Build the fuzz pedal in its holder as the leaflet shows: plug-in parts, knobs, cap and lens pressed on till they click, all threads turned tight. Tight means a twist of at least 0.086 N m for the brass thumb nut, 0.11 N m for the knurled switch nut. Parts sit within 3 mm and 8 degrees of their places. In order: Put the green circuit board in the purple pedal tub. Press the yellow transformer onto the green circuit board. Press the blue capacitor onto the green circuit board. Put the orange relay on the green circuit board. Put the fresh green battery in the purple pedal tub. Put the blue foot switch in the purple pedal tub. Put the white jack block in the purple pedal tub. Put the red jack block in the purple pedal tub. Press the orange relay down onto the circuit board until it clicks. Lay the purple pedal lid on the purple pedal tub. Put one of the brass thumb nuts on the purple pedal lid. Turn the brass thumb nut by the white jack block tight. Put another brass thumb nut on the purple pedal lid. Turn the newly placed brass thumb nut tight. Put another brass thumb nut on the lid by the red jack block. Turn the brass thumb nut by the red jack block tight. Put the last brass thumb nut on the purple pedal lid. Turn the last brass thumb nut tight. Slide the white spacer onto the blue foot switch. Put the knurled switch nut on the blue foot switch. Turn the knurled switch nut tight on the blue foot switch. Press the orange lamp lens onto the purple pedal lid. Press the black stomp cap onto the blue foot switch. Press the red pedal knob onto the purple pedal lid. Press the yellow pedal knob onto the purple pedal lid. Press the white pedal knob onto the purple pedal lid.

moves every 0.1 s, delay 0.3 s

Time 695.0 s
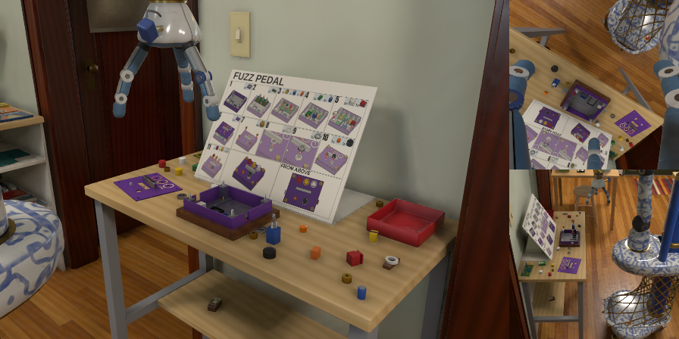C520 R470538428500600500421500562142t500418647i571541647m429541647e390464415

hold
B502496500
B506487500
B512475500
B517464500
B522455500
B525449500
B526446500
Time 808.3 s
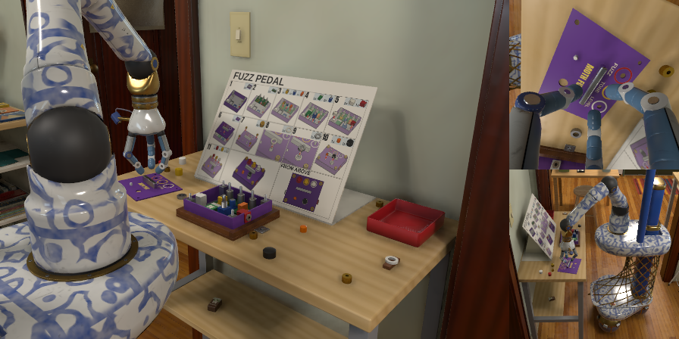C520 R435598520500600500581500559032t500476647i521512646m480512647e417485458

hold
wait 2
R501507500
R500513500
R500514500
R500512499
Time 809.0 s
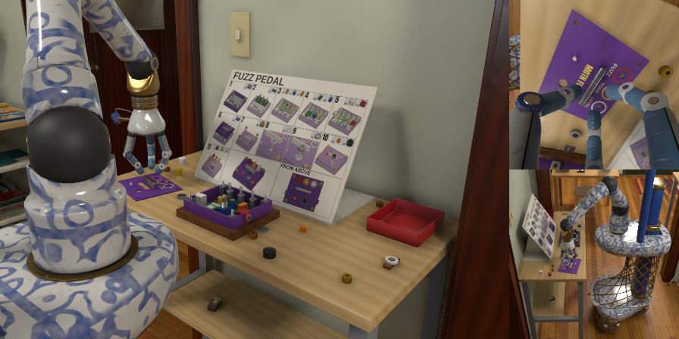C520 R436599520500600501581500559032t500476647i521512646m480512647e417486458

R500509499
R500507500
hold
R500501500
hold
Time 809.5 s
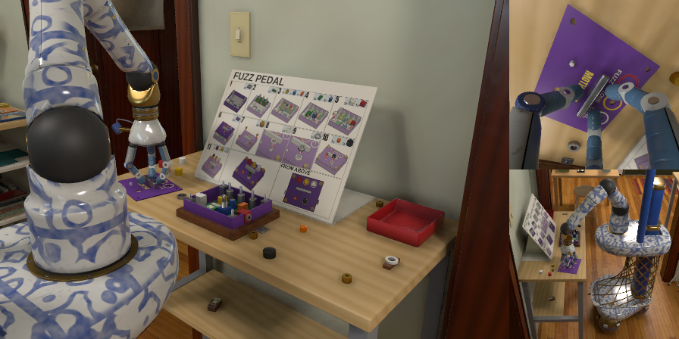C520 R435605520500600501581500559032t500476647i521512646m480512647e417488461

hold
Rt500505500i496498500m504497500
hold
Rt500505500i496498500m505497500
Rt500505500i496497500m505497500
Rt500505500i496497500m505497500
Rt500505500i496497500m505497500
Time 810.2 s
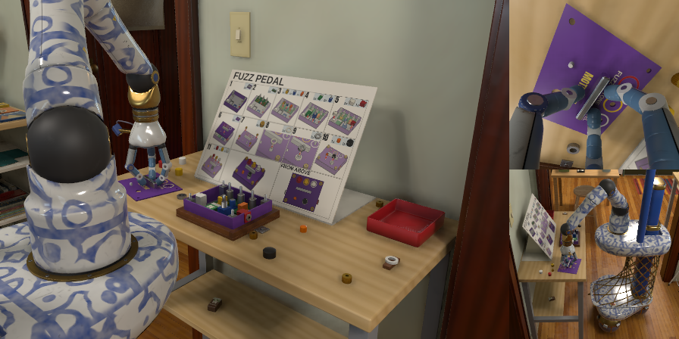C520 R435605520500600501581500559024t500480647i518511646m483510647e417488461

Rt500500499i496498500m501499500
Rt500499500i495497500
Ri495497500
Ri495497499m500500499
Ri494496499
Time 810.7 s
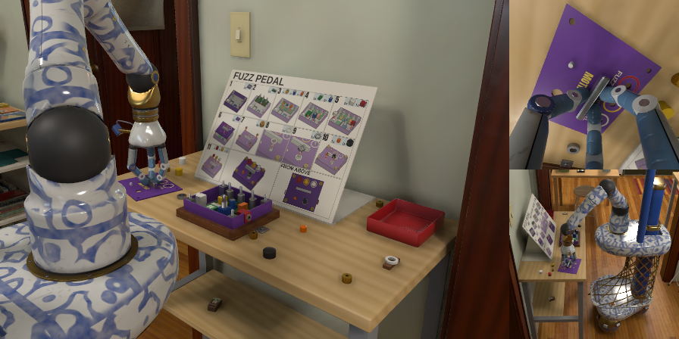C520 R435605520500600501581500559015t500484647i513508647m487508647e417488461

Ri494496499
Ri495496499
Rt500505498i496496497m504498498
Rt500509496i492494494m509495496
Rt500513494i487491490m513492493
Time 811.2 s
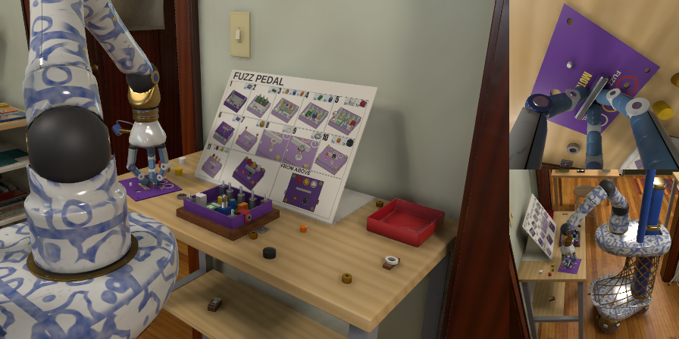C520 R435605520500600501581500559012t500482647i507506648m487508646e417488461

Ri489491491
Rt500512494i489490492m508494495
hold
Ri490490492
hold
R500497500
R500494500
R501489500
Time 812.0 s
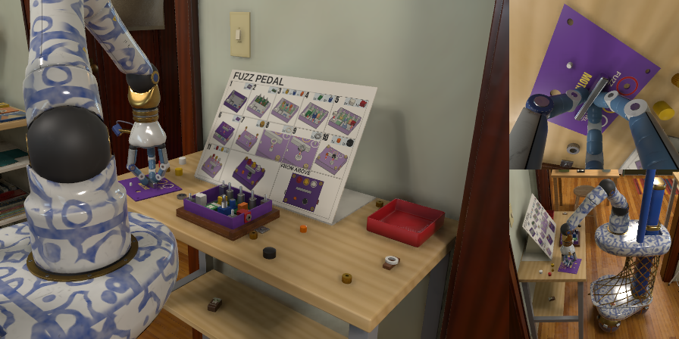C520 R435605520500600501581500559006t500484647i505505646m492505644e417488461

R501484500i491490493m507494495
R500482500
R500484499499500500500e497495494
R500489500
R500494500i492489493
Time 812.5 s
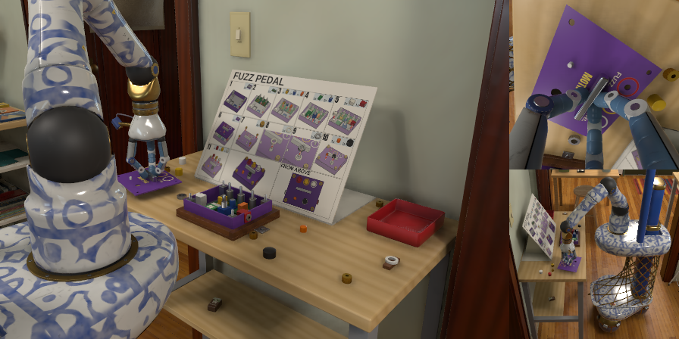C520 R435599520500600501581500559005t500484647i504505646m492505644e418485458

hold
hold
hold
R503492498
R508483494500499501500
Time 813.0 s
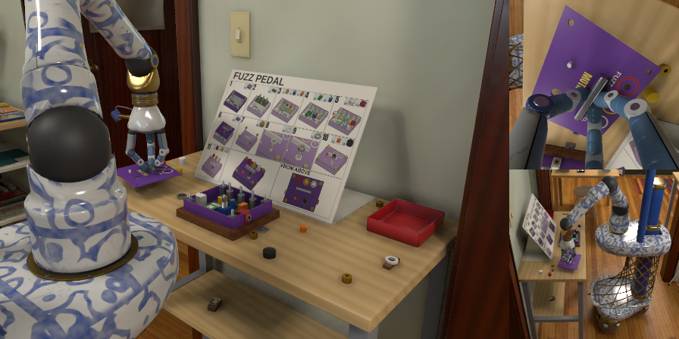C520 R436596520500600500581500559005t500484647i505505646m492505644e417485457

R519478484500498501500i489492492m509494495
R531477475499496501500
R540481467499495501500
R546486461499495501500
R549490459498494501500
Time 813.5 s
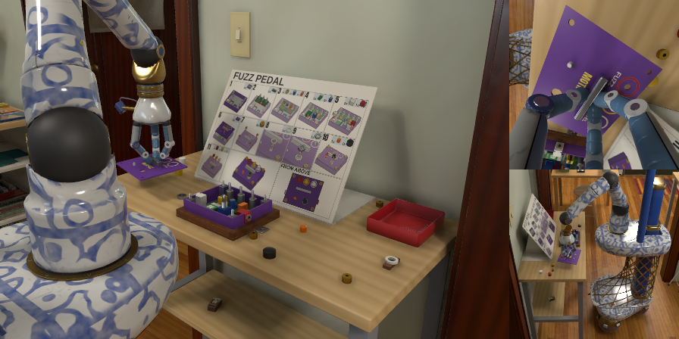C520 R441589516499600500579501561005t500484647i504505646m492505644e420481453

R550493459498494501500
R550497459498494501500e519494487
R550500460499494501500e517497491
R545503464499495501500
R537505469499496500500
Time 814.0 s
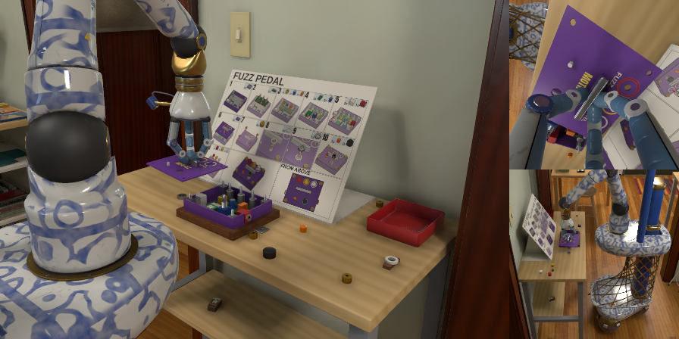C520 R467583495497600499572503569005t500484647i504505646m492505644e433472441

R526508478499497500500
R517508486499498500500
R508505494
hold
R500500500
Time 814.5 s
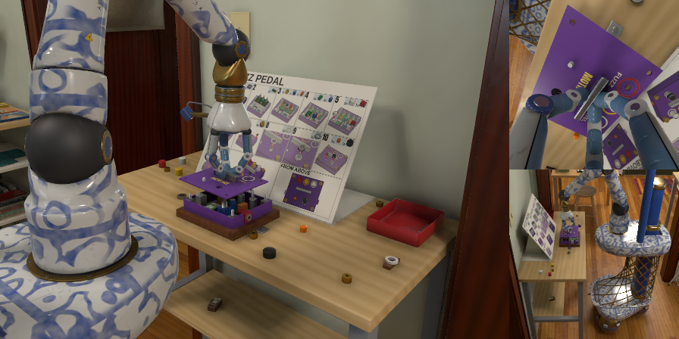C520 R487586479495600498566505575005t500484647i504505646m492505644e442471439

hold
R500500500i490490492
R500505500499498499500
R500511500
R500513501499498500500
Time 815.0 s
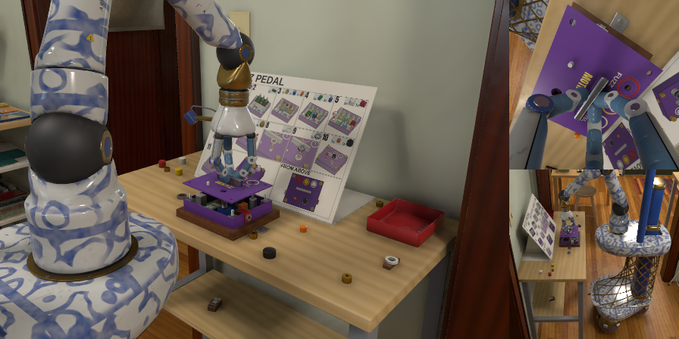C520 R488587478495600497566505575005t500484647i504505646m492505644e443472440

R500512500
R500510500500500500500
R500508499
R500505500
R500504500
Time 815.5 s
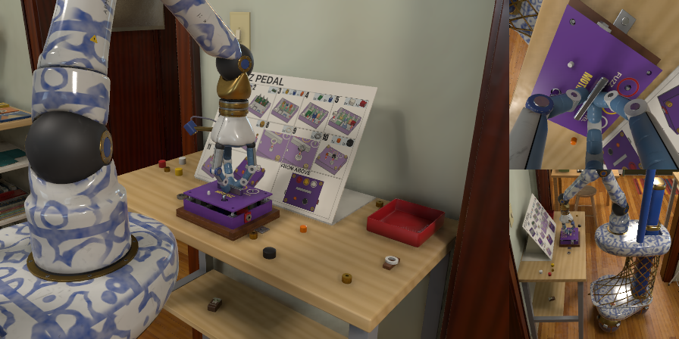C520 R488593478496600496564506577005t500484647i504505646m492505644e443474444

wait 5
Rt500506497i495495496m504497497
Rt500501500i499500500m501500500
Rt500499500i501500500m499500500
Rt500499500i501500500m499501500
R500501500t500498500i502501500m498501500
Rt500498500i503501500m497501500
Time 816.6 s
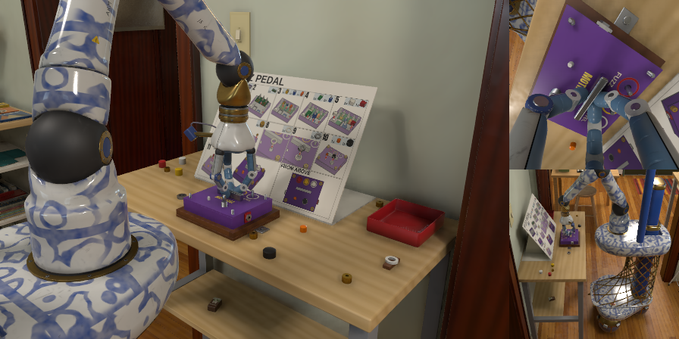C520 R488595478496600496564506576008t500483647i505506646m492506645e444475446

Rt500492500i513506500m492504501
Rt500494499i516507500m492504501
Rt500498499i511504500m493504501
Ri505502501m496502501
Ri502500501m497501501
Ri502500501
